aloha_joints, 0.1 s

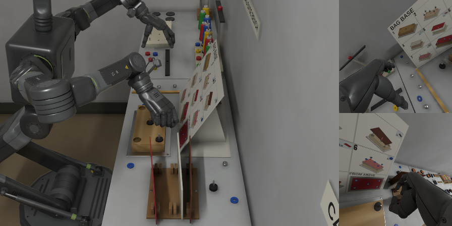R joints 131 56 -117 123 66 -88 101, 490 -289 120, 3 -4 -100, 81 -59 4, 10, tips 17 29 106, 18 64 108, 6 44 69, -10 41 62, -22 39 56. L joints 115 50 -79 127 76 -94 75, 446 161 194, 0 0 -100, -100 0 0, 96, tips 15 12 123, 21 -106 124, 4 -106 125, -13 -107 122, -28 -104 102. Torso joints 184. Base. Camera 553 -1246 862, -4 81 -58, 100 3 -2
[2.003, 0.880, -1.370, 2.220, 1.323, -1.634, 1.308, 1.00, 0.015, 0.012, 0.123, 0.021, -0.106, 0.124, 0.004, -0.106, 0.125, -0.013, -0.107, 0.122, -0.028, -0.104, 0.102, 2.293, 0.982, -2.042, 2.139, 1.147, -1.544, 1.756, 0.10, 0.017, 0.029, 0.106, 0.018, 0.064, 0.108, 0.006, 0.044, 0.069, -0.010, 0.041, 0.062, -0.022, 0.039, 0.056, 0.184, 0.000, 0.000, 0.000]

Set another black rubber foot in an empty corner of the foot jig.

[2.000, 0.880, -1.372, 2.218, 1.320, -1.632, 1.307, 1.00, 0.015, 0.012, 0.123, 0.021, -0.106, 0.124, 0.004, -0.106, 0.125, -0.013, -0.107, 0.122, -0.028, -0.104, 0.102, 2.310, 1.083, -2.020, 1.943, 1.215, -1.333, 1.249, 0.10, 0.017, 0.029, 0.106, 0.018, 0.064, 0.108, 0.006, 0.044, 0.073, -0.010, 0.041, 0.064, -0.021, 0.039, 0.057, 0.184, 0.000, 0.000, 0.000]
